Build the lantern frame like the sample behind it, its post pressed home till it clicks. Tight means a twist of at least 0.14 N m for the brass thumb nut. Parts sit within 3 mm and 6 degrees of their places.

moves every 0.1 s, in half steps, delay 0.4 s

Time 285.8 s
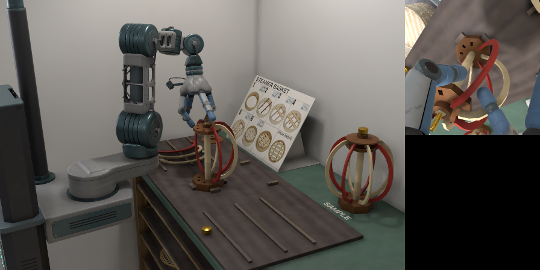C520 R499634645506596473592505539026t500477658i623500639m500522657r377500639e457559609

R499466498518500500500
R500476500513496499500
R500480502511490498500
R495490513508476500500
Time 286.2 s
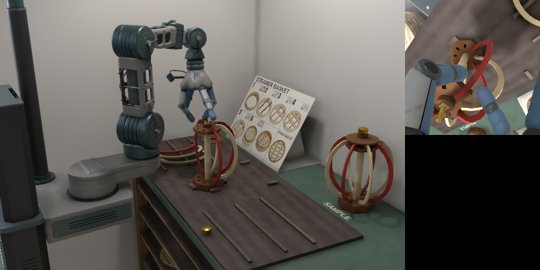C520 R500627644504600491592500539026t500477658i624500638m500522657r376500638e451559596

R494504525506462499500
R491526537502444500500
R489542549498430501500
R487552556496420501500
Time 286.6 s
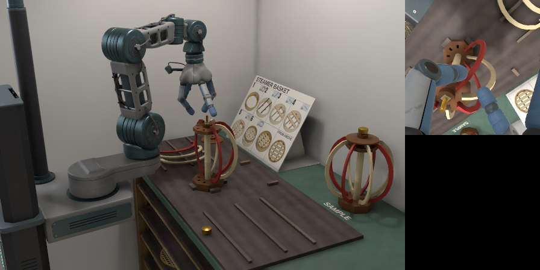C520 R499622644505600500591496542026t500477658i624500638m500522657r376500638e448559592

R488558561496416501500
R486558560498414501500
R486558560498414501500
R486560560498414501500
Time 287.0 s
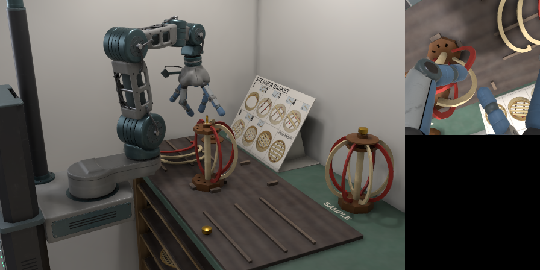C520 R497627652504600502568495573026t500477658i624500638m500522657r376500638e451559594

R485562562498416501500
R486564560500428502500
R486566558502446500500
R487568555502466500500
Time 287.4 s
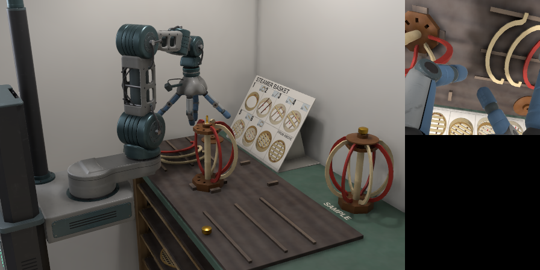C520 R495639665502600501511499599026t500477658i624500638m500522657r376500638e458558604

R488566553500482500500
R488566551500492500500
R490562545
R493546531
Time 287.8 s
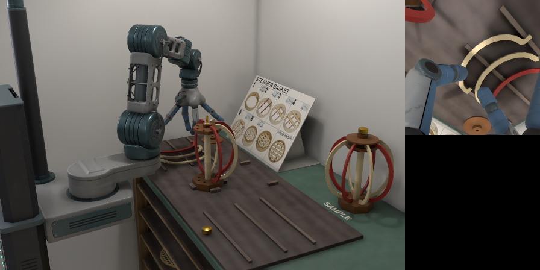C520 R491655680500600500456500590026t500477658i624500638m500522657r376500638e464562621

R495528519
R498512510
hold
hold
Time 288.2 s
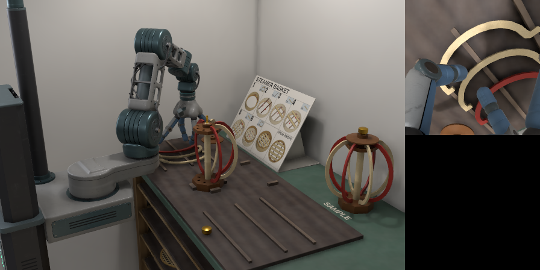C520 R489669690499600499450501587026t500477658i624500638m500522657r376500638e466567634

hold
hold
R502512499
R503526497
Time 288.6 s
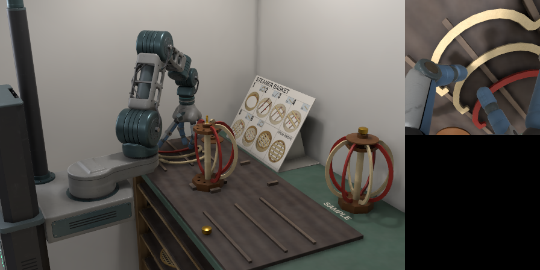C520 R488671692500600500451500587026t500477658i624500638m500522657r376500638e466567635

R503538497500502500500
R503542497
R503536497
R500528498
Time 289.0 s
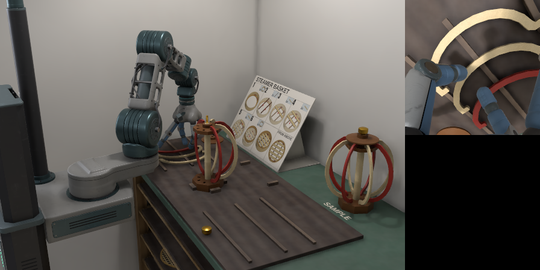C520 R489672692500600500451500587026t500477658i624500638m500522657r376500638e466568636

R500516500
hold
hold
Rt500506500m500495500
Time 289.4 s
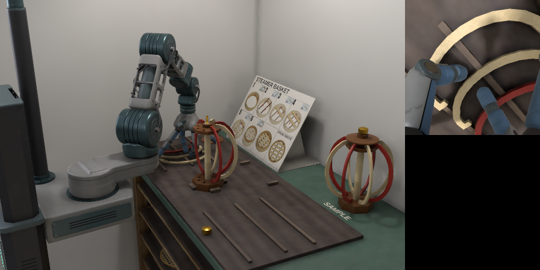C520 R489680691500600500451500587026t500477658i624500638m500522657r376500638e468570639

hold
Rt500506500m500495500
Rt500506500m500495500
Rt500506500m500495500
Rt500506500m500495500
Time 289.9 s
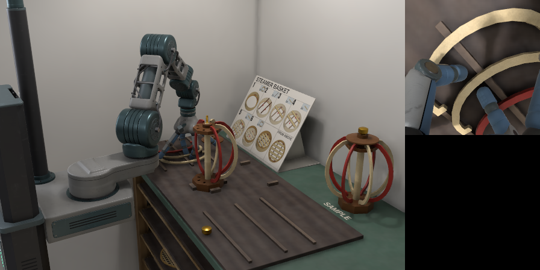C520 R489682691500600500451500587024t500478658i624500638m500521658r376500638e469571640

Rt500502498m500497498
Rt500504497i497500502m500493496r503500502
Ri495500504r505500504
Rt500506498i494500505m500492497r507500506
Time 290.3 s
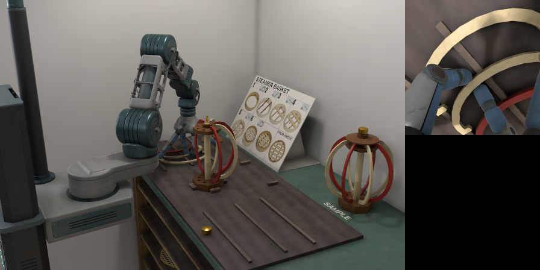C520 R489682691500600500451500587010t500486658i624500638m500516658r376500638e469571640

Ri493500505m500493497r507500505
Ri493500505r507500505
Rt500505498i494500505r507500505
R500492500
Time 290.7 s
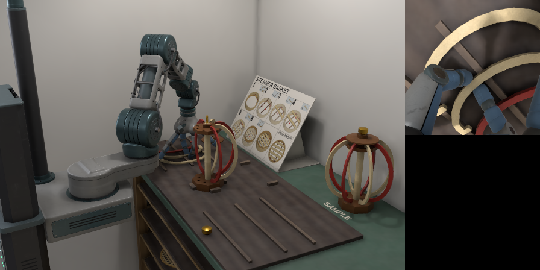C520 R489682691500600500451500587009t500487658i621500640m500515657r379500640e469571640

R500480500i496500503r504500503
R500462500i498500501
R500444500
R494432499499494496500i499500501
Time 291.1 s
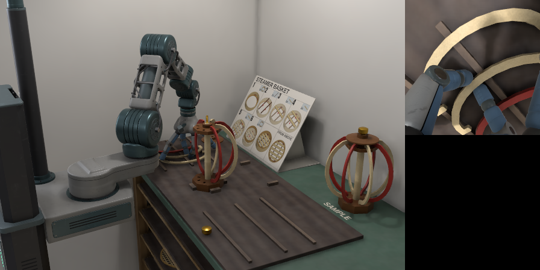C520 R489682691500600500451500587009t500487658i613500647m500515658r388500647e468571640

R484430496496484491500
R465434492488466483500
R448438486479448475500i501500499
R430442482473432467500i503500498
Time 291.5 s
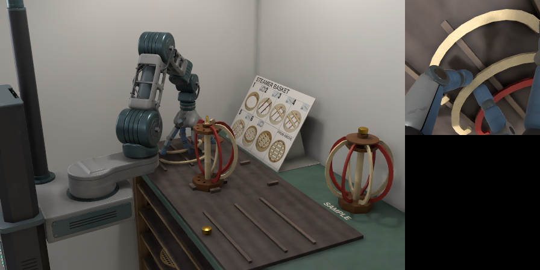C520 R489673691500600500451500587009t500487658i611500649m500515658r391500649e466567634

R421446477470422460500
R422456475473422457500i500500499
R432470474481430457500i502500498
R452482478490444463500i501500499
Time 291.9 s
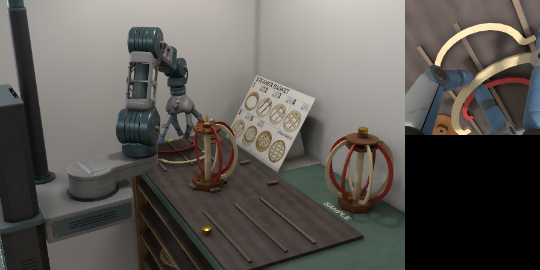C520 R483660689512599494433513573009t500487658i610500650m500515658r391500649e458564631

R468490486499460471500i497500502
R479496491501474478500
R483500492502480482500
R479506491502478476500
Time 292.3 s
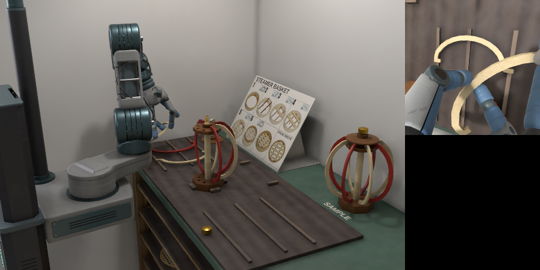C520 R468651684545589493414545525009t500487658i612500648m500515658r391500649e442561629

R470514487503470460500
R464522486502468449500e414524535
R464530486501474445500e380544548
R472540487501482443500e349568555
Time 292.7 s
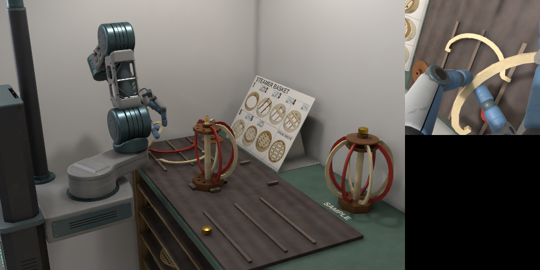C520 R463649682562579507421561504009t500487658i609500649m500515658r391500649e436560627

R473546492501486443500
R475552494501492443500
R479556493503496443500
R483550492501498453500
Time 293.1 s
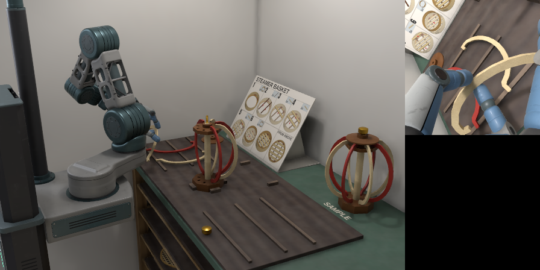C520 R457654679583551523450586491009t500487658i609500650m500515658r391500649e411569636

R489534493499500467500
R497520495498500481500
hold
hold
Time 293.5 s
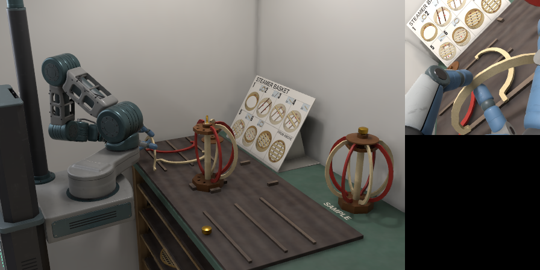C520 R452662679594517528486598490009t500487658i609500650m500515658r391500649e384591644

hold
R500506500498500500500
R500510500
R500510500498500500500
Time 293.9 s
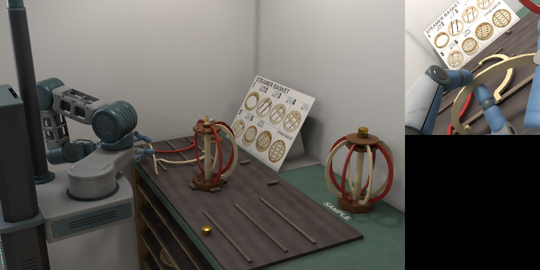C520 R450667678596500529503599490009t500487658i609500650m500515658r391500649e374608646

R500508500t500503498m500494497
R500506500t500501499m500498499
Rt500499500m500501500
Rt500497500m500503500
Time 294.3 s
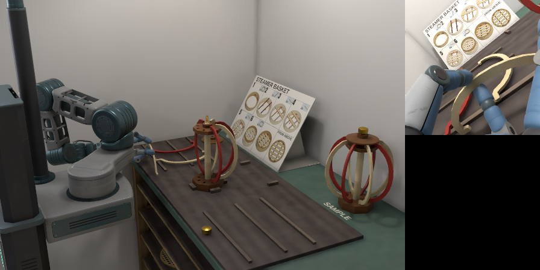C520 R450668678596500529503599489009t500487658i609500650m500515658r391500649e373609646

Rt500495500m500505500
Rt500482499i507500495m500515499r493500495
Rt500486499i511500492m500512499r489500492
Ri512500491m500508500r489500491
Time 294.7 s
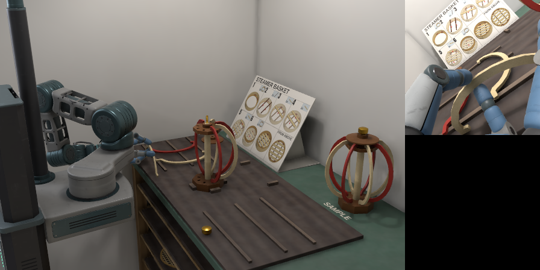C520 R450669678596501529503599488011t500486658i609500650m500516658r391500649e373610646

Ri509500493r492500493
Rr495500496
R500500500500500502500i503500497
R498498500498500510500r498500499
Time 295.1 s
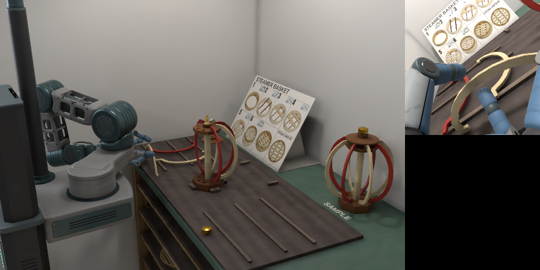C520 R450669678596501529503599488036t500472658i614500646m500527657r385500646e373610646

R498494500495500521500
R497488497492502541500
R496486499489502557500
R498486501485504564500e651354468
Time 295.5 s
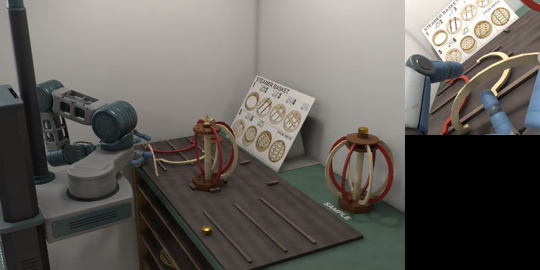C520 R450669678596501529502599488040t500470657i623500639m500530658r377500639e373609646

R501488506481506565500e673382464
R502488511480508561500e664410464
R503488515481508555500
R503490513485506540500
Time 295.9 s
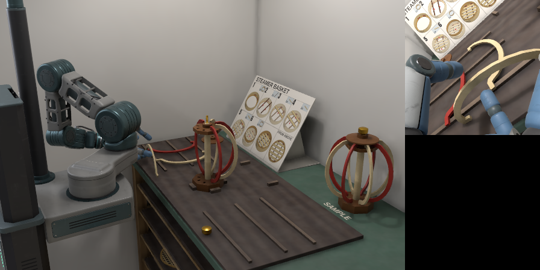C520 R449668678592529527475595483040t500470657i624500638m500530658r376500638e387587643

R504494509490504526500
R502496511487506528500
R504498517481508537500
R505500530475510547500
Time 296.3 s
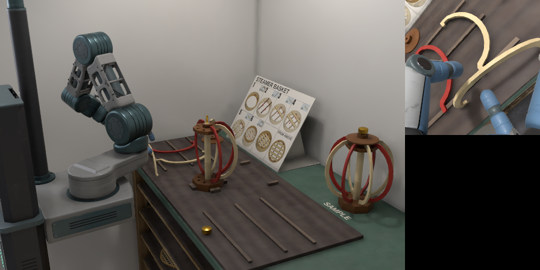C520 R449667680570569516435572474040t500470657i624500638m500530658r376500638e420567635

R500504543468510556500
R495508554467510554500
R495514556469508546500
R497522540476506533500
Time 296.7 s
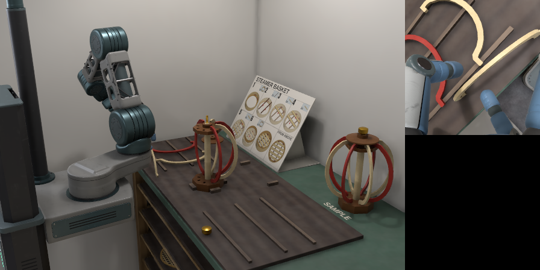C520 R449667682553585504420551470040t500470657i624500638m500530658r376500638e432564633

R499528520485504521500
R499528504
R499524498
R499514496500500500500
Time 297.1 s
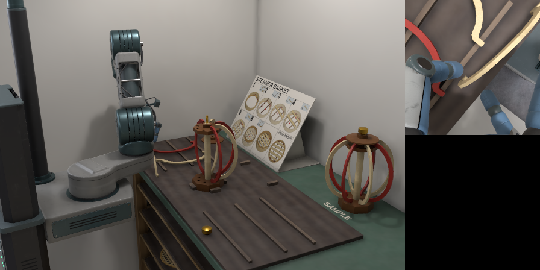C520 R448669693515597478405508469040t500470657i624500638m500530658r376500638e444570647

hold
R500500500
hold
hold
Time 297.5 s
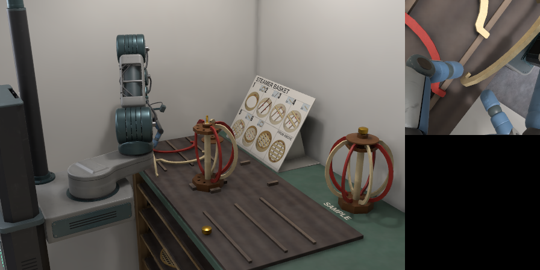C520 R447674694508596474405500470040t500470657i624500638m500530658r376500638e445572650

R500502498500502500500
R500502498500504500500t500504501m500494500
hold
Rt500505500m500494500
Rt500506500m500494500
Rt500506500m500494500
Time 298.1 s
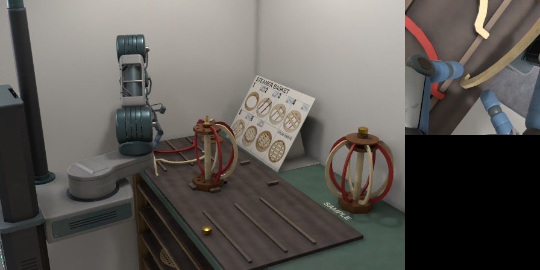C520 R447675693508596474404500471039t500471657i624500638m500529658r376500638e445573650

Rt500506500m500494500
Rt500506500m500494500
Rt500506500m500494500
Rt500506500m500494500
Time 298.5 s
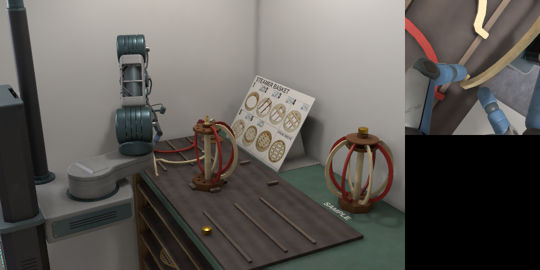C520 R447675693508596474404500472026t500477658i624500638m500522658r376500638e445573650

Rt500506499m500494499
Rt500506499m500494499
Rt500506500m500494500
Rt500501499m500497498
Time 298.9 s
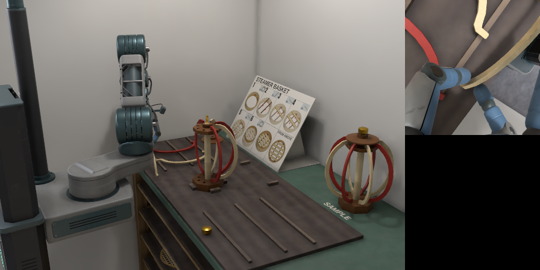C520 R447675693508596474404500472011t500484658i624500638m500515658r376500638e445573651

Rt500503497i498500501m500493495r502500502
Rt500505496i494500505m500490493r506500505
Ri493500506m500491495r507500506
Ri493500505r507500506
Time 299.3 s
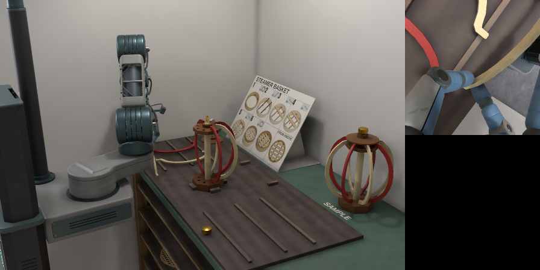C520 R447675693508596474404500472002t500489658i624500638m500511659r376500638e445573651

Ri493500505r507500505
Ri493500505r507500505
R502498499i493500505r507500505
R503488497504500501500i493500505r507500505
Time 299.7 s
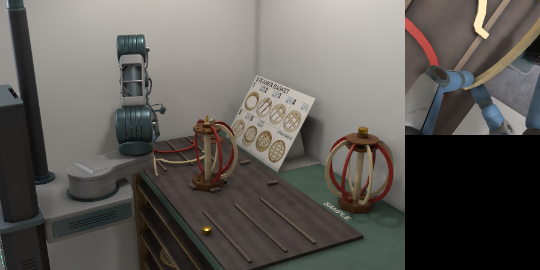C520 R447675693508596474404500472001t500489657i617500644m500510657r383500644e445573651

R504474491510500502500i493500505r507500505
R508450483517502506500
R512428476525502508500i493500504r501500500
R519416463527504508500i494500504r497500498
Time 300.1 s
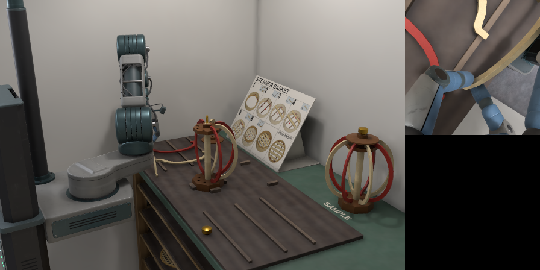C520 R448674693508596474404500472002t500489657i612500648m500510657r390500649e445572650

R526416451523506507500i495500503r497500498
R535422438515508506500i496500502r502500501
R540430427509510504500i499500501r502500501
R537444429505510503500i499500500
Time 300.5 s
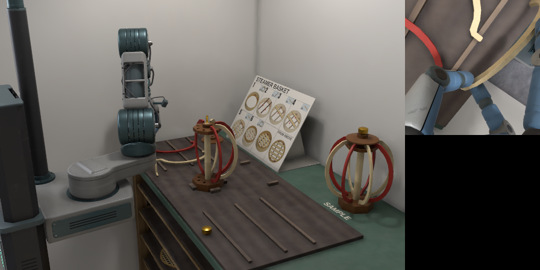C520 R450660689503599491404501473001t500489657i605500652m500510657r394500652e451563630

R532460442502508500500r502500501
R523476462498506500500i502500499r503500501
R514484475498506501500i498500501
R517482469498506501500r503500502
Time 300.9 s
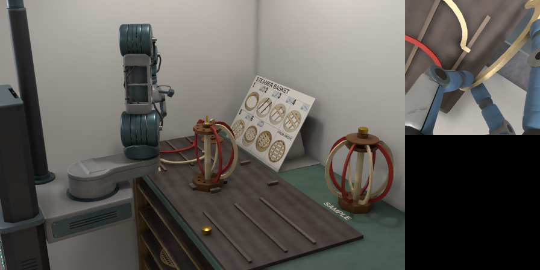C520 R456646676500600500402500479001t500489657i603500654m500510657r395500652e455559611

R525474454498508500500i500500499r505500502
R538464433500512500500i499500500r504500502
R547456414500516500500i498500501r502500501
R554450402500520500500i496500502r501500500
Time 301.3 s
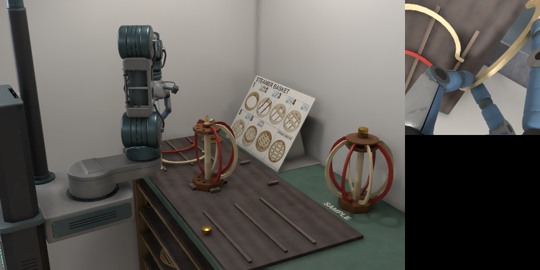C520 R461641668500600501401500484001t500489657i602500654m500510657r398500654e457558599

R557448398500524500500
R557452396500528500500
R557454396500530498500
R559458407500530498500
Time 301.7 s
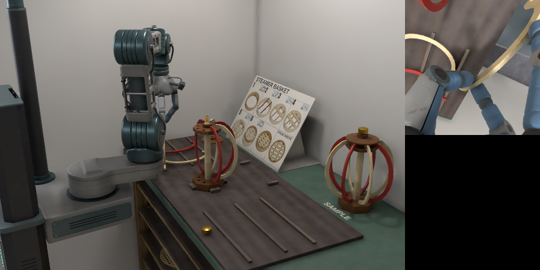C520 R469633653500600501400500494001t500489657i600500655m500510657r401500656e457559584

R557464421500530500500
R560472444502528500500e491486488
R560480463502524500500e506480499
R551488477502518500500e507486506
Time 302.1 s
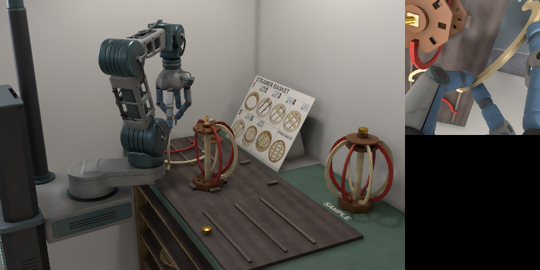C520 R483622628501600503401501517001t500489657i598500656m500510657r402500655e449563563

R535498490502512500500e504494509
R524506495e498500508
R517512496500502498500
R513516497
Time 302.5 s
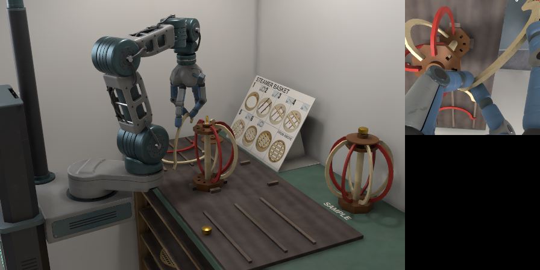C520 R493618619502600504406500533001t500489657i598500656m500510657r402500655e448561561

R509516496
R505514489
R499514485502500499500
R497512487
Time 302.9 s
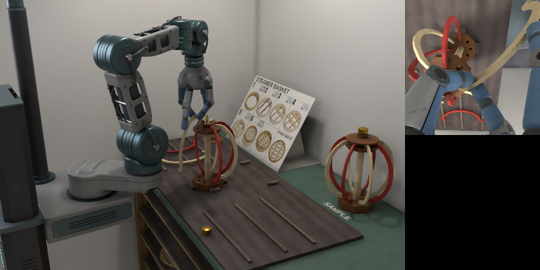C520 R498620618502600505407500537001t500489657i598500656m500510657r402500655e448560563

R495510486502500499500
R496510489
R494512488502500500500
R496514489502500500500
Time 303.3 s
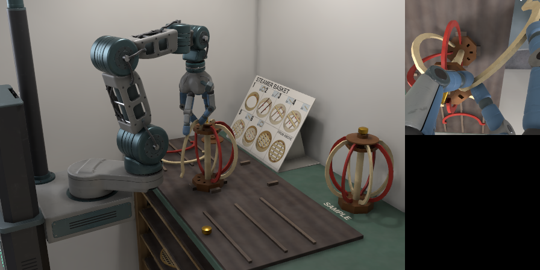C520 R499623616503600506407500537001t500489657i598500656m500510657r402500655e447561562

R496514491502500499500
R497508495
hold
hold
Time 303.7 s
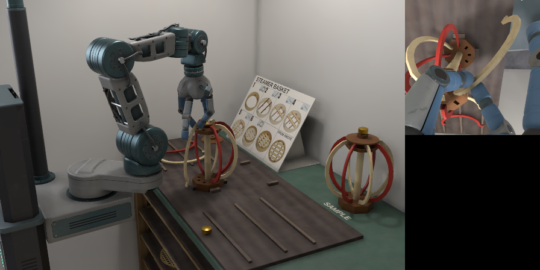C520 R498626613503600507407500536001t500489657i598500656m500510657r402500655e444561559

R502500500502500500500
R502500499506500499500t500504498i502500499m500494497r498500499
R503502497509502498500t500503499i505500497m500495498r495500498
R503502497512500494500i508500496m500496498r492500496
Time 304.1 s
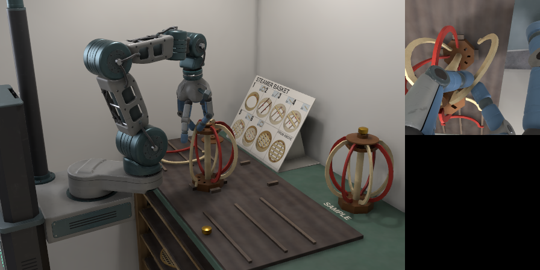C520 R498627612504600508407501537001t500489657i598500656m500510657r402500655e443562558

R506504499516500493500i509500495r491500496
R506504499518500494500t500503499i508500495m500496498r492500495
R507504497518500494500t500502499i507500496r494500496
R505502497515500495500i505500497m500497499r495500496
